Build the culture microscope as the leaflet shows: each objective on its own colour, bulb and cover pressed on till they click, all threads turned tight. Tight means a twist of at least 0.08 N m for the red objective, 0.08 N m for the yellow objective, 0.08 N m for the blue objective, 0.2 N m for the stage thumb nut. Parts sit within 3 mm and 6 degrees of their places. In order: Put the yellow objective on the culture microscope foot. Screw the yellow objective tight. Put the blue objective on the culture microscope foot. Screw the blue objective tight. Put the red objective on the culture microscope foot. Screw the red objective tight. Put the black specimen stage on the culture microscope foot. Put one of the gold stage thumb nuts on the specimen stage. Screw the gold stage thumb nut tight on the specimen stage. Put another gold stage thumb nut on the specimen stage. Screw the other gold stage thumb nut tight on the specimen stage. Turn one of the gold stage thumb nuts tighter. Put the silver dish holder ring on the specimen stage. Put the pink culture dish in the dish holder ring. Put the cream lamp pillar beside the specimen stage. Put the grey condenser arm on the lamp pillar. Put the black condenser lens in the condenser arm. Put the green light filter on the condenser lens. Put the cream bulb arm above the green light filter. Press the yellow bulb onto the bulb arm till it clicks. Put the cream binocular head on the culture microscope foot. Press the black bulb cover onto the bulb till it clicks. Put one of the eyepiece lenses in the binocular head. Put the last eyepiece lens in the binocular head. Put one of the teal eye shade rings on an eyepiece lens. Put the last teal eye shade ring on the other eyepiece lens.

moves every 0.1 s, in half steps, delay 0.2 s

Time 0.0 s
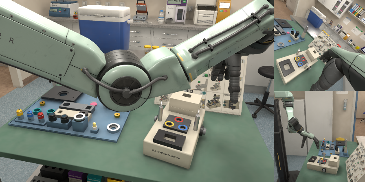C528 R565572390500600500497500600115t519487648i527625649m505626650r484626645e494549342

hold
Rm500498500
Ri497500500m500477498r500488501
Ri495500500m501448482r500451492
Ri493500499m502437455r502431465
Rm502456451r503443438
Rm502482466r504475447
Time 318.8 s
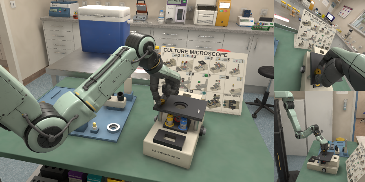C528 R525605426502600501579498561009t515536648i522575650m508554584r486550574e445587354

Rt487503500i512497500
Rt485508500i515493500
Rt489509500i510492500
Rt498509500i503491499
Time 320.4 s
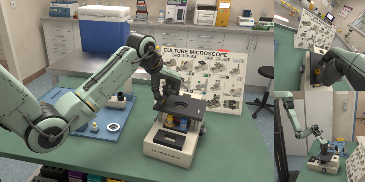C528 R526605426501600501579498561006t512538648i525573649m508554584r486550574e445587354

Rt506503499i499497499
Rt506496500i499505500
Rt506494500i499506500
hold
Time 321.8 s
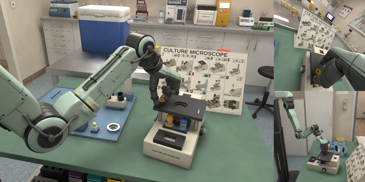C528 R525605426502600501580498561017t520530649i520581650m508552589r486548579e445587354

Rt500504500i501497500
Rt500499500i501497500
Ri500496500
Rt500504499i500498499
Rt501509498i501494498m500500497r500500497
Rt501512497i501491497m500500496r500500496
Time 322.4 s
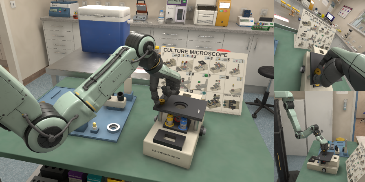C528 R525605426502600501580498561012t520533649i521576650m508553589r486548580e445587354

hold
Rm500500496r500500497
Rm500500496r500500497
Rm500500496r500500497
Rm500500496r500501497
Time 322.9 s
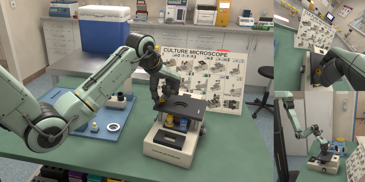C528 R525605426502600501580498561010t520535648i521576649m508553584r486549575e445587354

Rm500500496r500501497
hold
Rm500501497r500501497
hold
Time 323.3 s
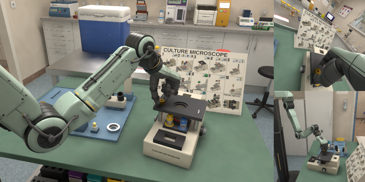C528 R525605426502600501580498561010t520535648i521576649m508553579r486549571e445587354

hold
Rr500502499
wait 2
Rt501506498i501495498m500500501r500499502
Rt500496500i500504500m500500503r500498503
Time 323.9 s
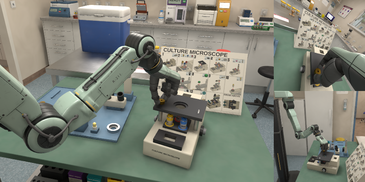C528 R525605426502600501580498561010t520535648i521576649m508554576r486552568e445587354

Rt498496500i502505500m500500504r500498503
Rt492498500i507502500r500499503
Rt486503500i513497500m500500502
Rt484507500i514493500m500500502r500500502
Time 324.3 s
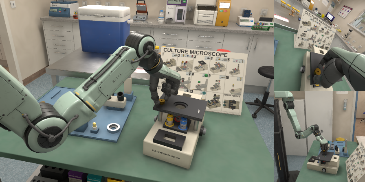C528 R525605426502600501580498561015t518532648i522580649m508554580r486550571e445587354

Rt490509500i510492500
Rt499510500i502491499m500500502r500500501
Rt507511499i496489498r500500501
Rt510512499i493488497r500500501
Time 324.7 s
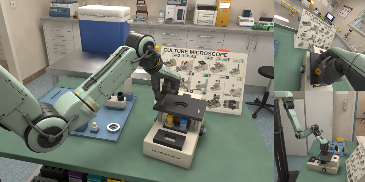C528 R525605426502600501580498561004t502539648i538572649m508554582r486550573e445587354

Rt511507500i495492498m500500501r500500501
Ri495493497r500500501
Rt512506499i495493497
Rt513506498i494494496
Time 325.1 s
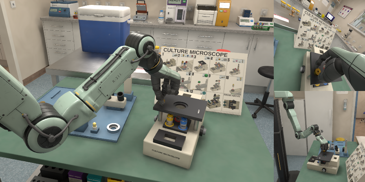C528 R525605426502600501579498561000t504543648i535568649m508554583r486550574e445587354

Rt514506497i493493496
Rt516507497i493493496m500500501
Rt515508498i494492497
Rt515509498i495491497r500500501
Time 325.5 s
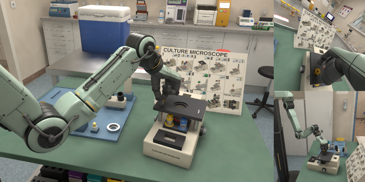C528 R526605426502600501579498561003t508540647i528572649m508554584r486550575e445587354

Rt515509498
Rt509496501i497503500
Rt506494500i498506500
Rt504495500i499506500
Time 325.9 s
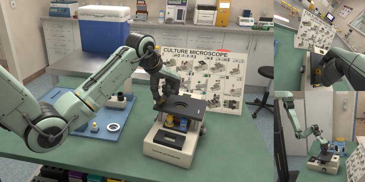C528 R525605426502600501579498561008t514537648i522574649m508554584r486550576e445587354

Rt496498500i504503500
Rt489502500i511498500
Rt485506500i515493500
Rt487508500i513492500
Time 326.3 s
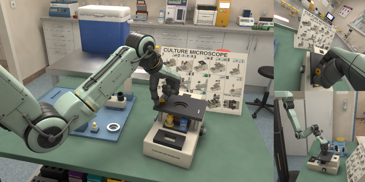C528 R525605426502600501579498561016t516531648i524580650m508554585r486550576e445587354

Rt495509500i505492499
Rt504511499i497490498
Rt509512499i493488497
Rt511507500
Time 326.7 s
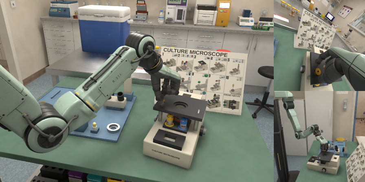C528 R525605426502600501579498561002t502541648i538570649m508554585r486550576e445587354

Ri495493498
Rt511506499i495493497
Rt512507498i494493496
Rt514507498i494493496
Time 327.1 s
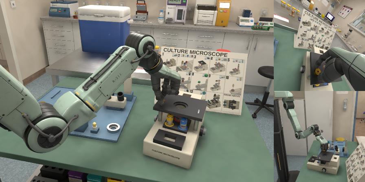C528 R525605426502600501579498561000t505542648i534569650m508554585r486550576e445587354

Rt515507498i494493497
Rt515508498i494492497
Rt515508498i494491497
Rt515509498
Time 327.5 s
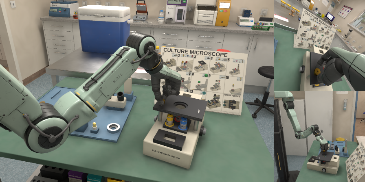C528 R526605426502600501579498561003t508540647i528572649m508554585r486550576e445587354

Rt509497500i496503500
Rt507496500i498505500
Rt505495500i499506500
Rt499497500i502504500
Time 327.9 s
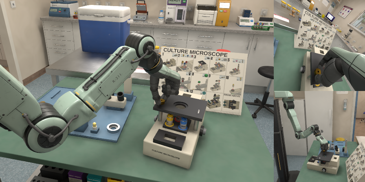C528 R525605426502600501579498561011t516535648i522576650m508554585r486550576e445587354

Rt491500500i508500500
Rt486505500i514495500
Rt485508500i514492500
Rt491509500i508492499
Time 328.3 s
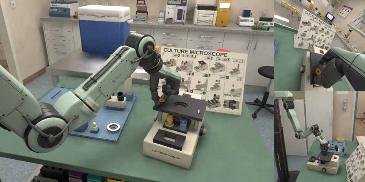C528 R525605426502600501579498561015t513532648i527579650m508554585r486550576e445587354

Rt500510499i500491498
Rt508512499i495489497
Rt510511499i493488497
Rt511506500i495492498
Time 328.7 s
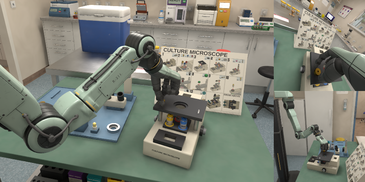C528 R525605426502600501580498561000t503543648i537568649m508554585r486550576e445587354

Ri495493497
Rt512506499i495493497
Rt513506498i494493496
Rt515506498i493493497
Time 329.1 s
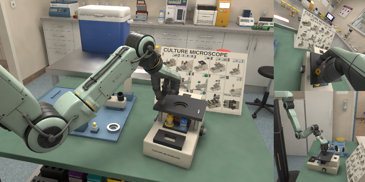C528 R525605426502600501579498561000t504543648i534569649m508554585r486550576e445587354

Rt515507497i493492496
Rt515507498i494492497
Rt516508498i496491497
hold
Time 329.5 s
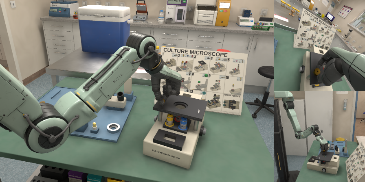C528 R526605426502600501579498561003t508541647i526572649m508554585r486550576e445587354

Rt511494501i498504500
Rt508490501i499508500
Rt505492501i501507500
Rt495497500i506503500
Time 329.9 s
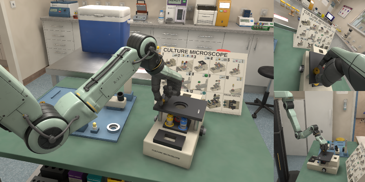C528 R526605425501600501579498561009t516536648i521575649m508554585r486550576e445587354

Rt488503500i512497500
Rt484508500i514493500
Rt488509500i510491500
Rt497509500i504491499
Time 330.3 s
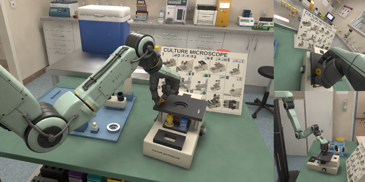C528 R525605426502600501579498561014t510533648i531578649m508554585r486550576e445587354

Rt506511500i497490498
Rt510512499i493488497
Rt511507500i494492498
hold
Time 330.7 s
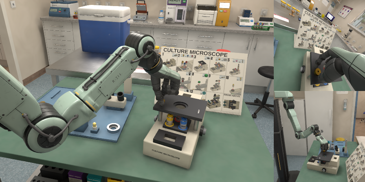C528 R525605426502600501580498561000t504543648i536567649m508554585r486550576e445587354

Rt511506499i496493497
Ri496494497
Rt512507499i495494497
Rt513507499i495494497
Rt513508498i495493497
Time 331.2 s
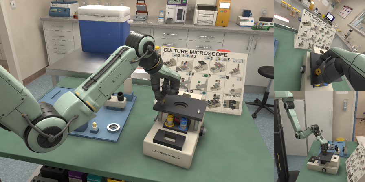C528 R525605426501600501579498561000t505542648i533568649m508554585r486550576e445587354

Rt511509497i496493497
Ri496493497
Rt506511497
Rt502505499i499498498
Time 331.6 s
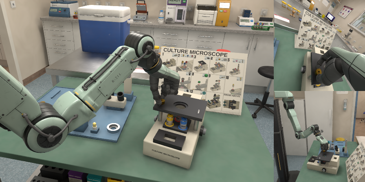C528 R525605427501600501579498561005t510538648i530571649m508554585r486550576e445588354

Rt499497500i502504500
Rt498495500i502506500
Rt500495500i499505500
Rt504496500i496504500
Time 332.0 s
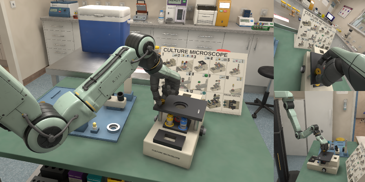C528 R525605426502600501579498561009t511536648i529575649m508554585r486550576e445587354

Rt507497500i493503500
Rt507498500i493502500
Rt499500500i500500501m500500501
Rt502500500i498501501m499499504r500499503
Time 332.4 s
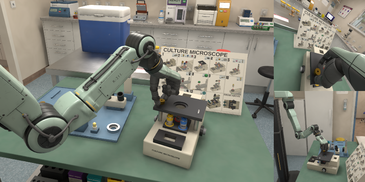C528 R526605426502600501580498561017t516531648i524580649m508554585r486550576e445587354

Rm499499505r500499504
Rt503502500
Rt501504500i499496500
Ri500495500
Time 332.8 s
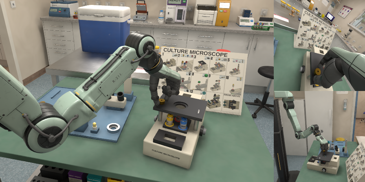C528 R525605426502600501580498561017t519531648i521581650m508553589r486549579e445587354

Rt500504500i500495500
Rt500499500i500495500
Rt501500500i500499500
Rt501504499i501495498m500500499r500500499
Rt501510498i501492497m500500496r500500496
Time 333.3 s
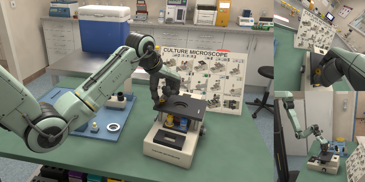C528 R525605426502600501580498561012t519533649i521576650m508553590r486549579e445587354

Rt501512497i501489497
Rm500500496r500500496
Rm500500496r500500497
Rr500500497
Rm500500496r500501497
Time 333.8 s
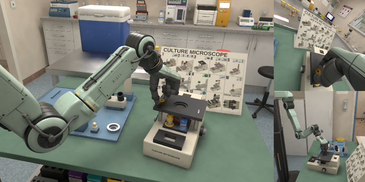C528 R525605426502600501580498561010t519535648i521575650m508553585r486549575e445587354

hold
Rm500500496r500501497
hold
Rm500500497r500501497
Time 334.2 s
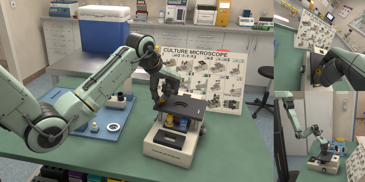C528 R525605426502600501579498561010t519535648i521575650m508553580r486550571e445587354

Rm500501497
hold
hold
hold
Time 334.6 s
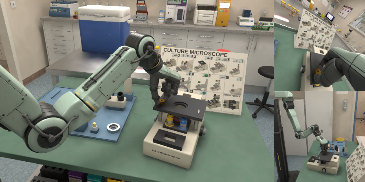C528 R525605426502600501579498561010t519535648i521575650m508554576r486551568e445587354

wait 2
Rt501507498i501493498m500500501r500500501
Rt500496500i500504500m500500503r500499502
Rt498495500i501505500r500499503
Rt493498500i507503500m500500503r500499503
Rt487503500i513497500m500500503r500500503
Rt485508500i515493500
Rt489509500i510491500m500500502r500500502
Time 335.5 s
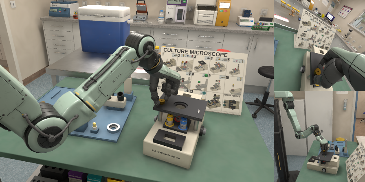C528 R525605426502600501580498561016t517531648i523579650m508554579r486550571e445587354

Rt497509500i502491499
Rt506511500i496489498m500500501
Rt510512499i493488497m500500501r500500501
Rt511507500i495492498
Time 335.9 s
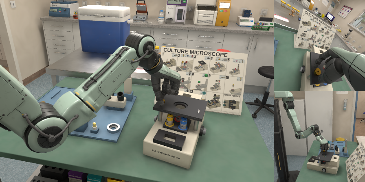C528 R525605426502600501580498561002t502541648i538570650m508554582r486550574e445587354

Rt511506499i495493497m500500501
Rt512505499i495493497
Rt513506498i494493496
Rt514506498i493493496r500500501
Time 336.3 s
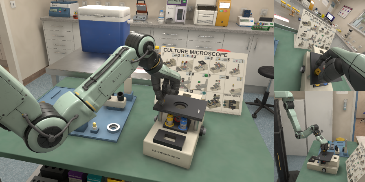C528 R525605426502600501579498561000t504543648i535568650m508554583r486550574e445587354

Rt516507498i493493496
Rt516507498i494492497m500500501
Ri495491497
Rt515508498i496490497
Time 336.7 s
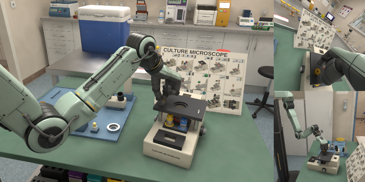C528 R526605426502600501579498561002t507541647i528571650m508554583r486550575e445587354

Rt511495501i496503500
Rt509491501i499506500
Rt506492501i500507500
Rt497496500i504503500
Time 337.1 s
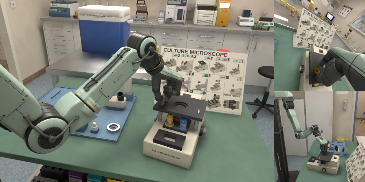C528 R527605425502600501580498561006t513539647i521573650m508554584r486550575e445587354

Rt489501500i510499500
Rt485506500i515494500
Rt486509500i513492500
Rt494509500i506492499
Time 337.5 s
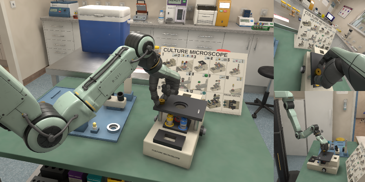C528 R525605426502600501579498561016t514532648i526579650m508554584r486550575e445587354

Rt504510500i498490499
Rt510512499i494488497
Rt512508500i494491498
hold
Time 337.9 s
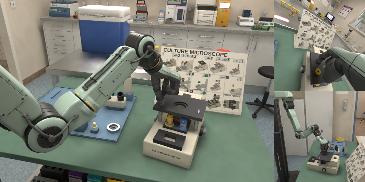C528 R525605426502600501579498561000t503542648i537568649m508554584r486550575e445587354

Rt511506499i495493497
Rt512506498i494493496
Rt513506498i493493496
Rt515507498i493493497
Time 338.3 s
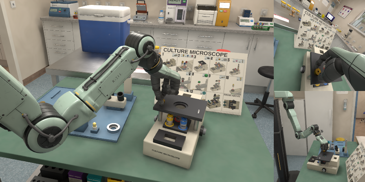C528 R525605426502600501579498561000t505542648i534568650m508554584r486550575e445587354

Rt513509497i493493497
Rt512511497i494492497
Rt512511497
Rt507512497
